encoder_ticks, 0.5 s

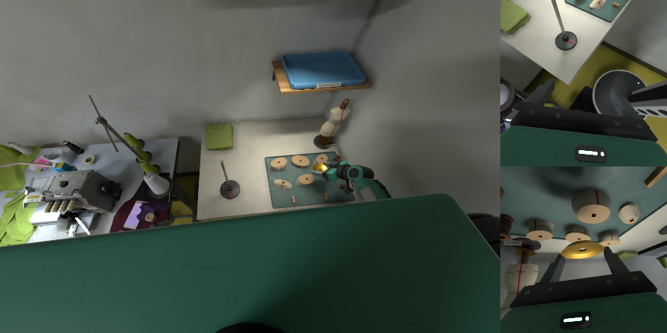R joints -15 33 4 97 59 -47 -40, 493 -427 153, 59 32 -74, -48 88 0, 77. L joints -49 21 11 127 61 -56 101, 247 255 206, 39 -54 -74, -89 -42 -16, 110. Torso joints 900. Base. Camera 117 -25 916, 49 -5 -87, -12 -99 -1
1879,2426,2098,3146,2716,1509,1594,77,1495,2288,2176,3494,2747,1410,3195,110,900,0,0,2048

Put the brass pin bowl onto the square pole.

1945,2442,1986,3292,2700,1379,1615,67,1496,2287,2175,3493,2747,1410,3195,110,901,0,0,2048
